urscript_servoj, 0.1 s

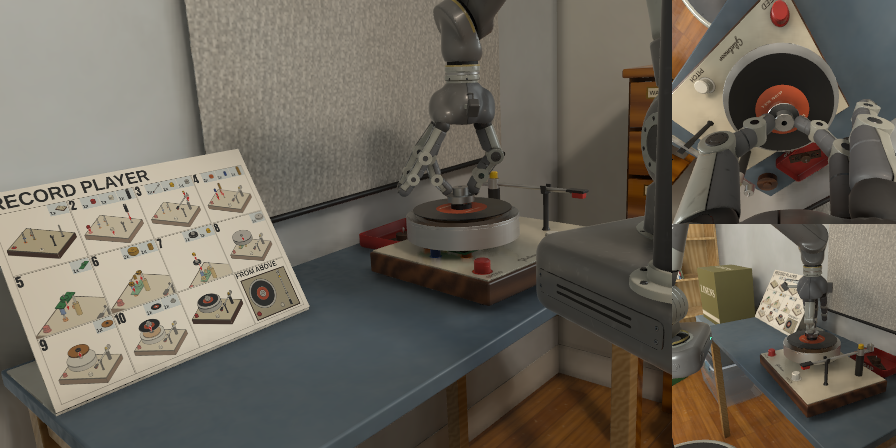R joints 14 13 23 115 -19 61 -77, 520 65 169, 2 5 -100, 34 94 5, 25, tips 0 -23 175, 30 102 174, 0 25 179, -30 99 175. Torso joints 631. Base. Camera -485 604 390, 93 -28 -24, -31 -95 -9
servoj([0.2488, 0.2201, 0.3999, 2.0009, -0.3350, 1.0664, -1.3365])
rq_move(214)
set_thumb([0.000, -0.023, 0.175])
set_index([0.030, 0.102, 0.174])
set_middle([0.000, 0.025, 0.179])
set_ring([-0.030, 0.099, 0.175])
set_torso([0.631])
set_base([0.000, 0.000, 0.0000])

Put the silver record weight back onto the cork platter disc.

servoj([0.2470, 0.2279, 0.3985, 2.0063, -0.3332, 1.0510, -1.3291])
rq_move(238)
set_thumb([0.000, -0.009, 0.170])
set_index([0.030, 0.107, 0.171])
set_middle([0.000, 0.001, 0.170])
